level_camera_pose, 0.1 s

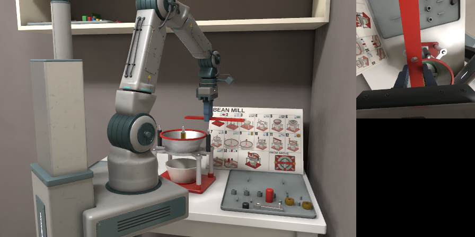R 116 227 1310, 0 100 0, -36 0 -93, 29. Base. Camera 495, 0 17 98, 100 0 0
R529557577500600500464500407029 B500500500

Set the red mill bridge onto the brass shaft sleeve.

R515555580499600500461500408000
